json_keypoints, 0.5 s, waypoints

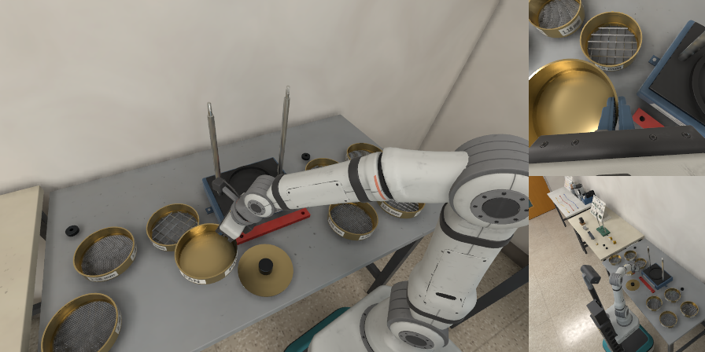R 478 277 865, 43 30 -85, 57 -82 0, 5. Base. Camera 68 422 1489, 59 -40 -70, -53 -85 3
{"arm": {"points": [425.8, 240.7, 966.6, 470.6, 287.3, 864.7, 484.9, 266.6, 864.6]}, "base": [0.0, 0.0, 0.000]}

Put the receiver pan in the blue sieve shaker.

{"arm": {"points": [427.4, 178.4, 983.2, 486.5, 202.7, 881.2, 490.9, 183.2, 881.0]}}
